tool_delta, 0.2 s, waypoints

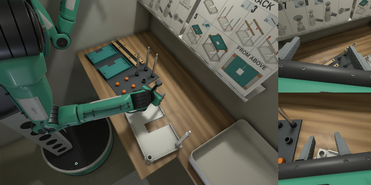R 147 693 467, 54 59 60, 75 -1 -66, 45. L -63 377 869, 88 48 3, 0 6 -100, 110. Base. Camera 1610, 5 83 55, 100 -6 0

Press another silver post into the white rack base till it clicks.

R520457525514500490500 L500500500 B500500500
